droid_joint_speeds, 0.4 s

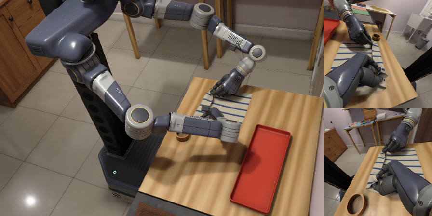R joints 21 72 -94 36 131 -98 -54, 462 -108 30, -73 2 -68, 9 99 -6, 7, tips 15 31 124, 15 63 125, 7 44 69, -10 42 64, -22 40 56. L joints 13 71 -88 30 126 -101 -54, 467 75 31, -73 2 -68, -3 100 7, 6, tips 15 -32 124, 16 -62 125, 7 -43 71, -10 -40 63, -22 -39 56. Torso joints 504. Base. Camera 781 -857 1027, -37 57 -73, 91 38 -16

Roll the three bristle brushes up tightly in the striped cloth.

[0.04, 0.02, 0.00, 0.08, -0.02, 0.04, 0.02, 0.90, 0.000, 0.000, 0.000, 0.000, 0.000, 0.000, -0.002, 0.000, 0.009, 0.000, -0.003, 0.003, -0.001, 0.000, 0.004, 0.04, 0.01, 0.00, 0.07, -0.01, 0.03, 0.01, 0.90, 0.000, 0.000, 0.000, 0.000, 0.000, 0.000, 0.000, -0.002, 0.002, 0.000, 0.000, 0.000, 0.000, 0.001, 0.008, 0.000, 0.000, 0.000, 0.000]
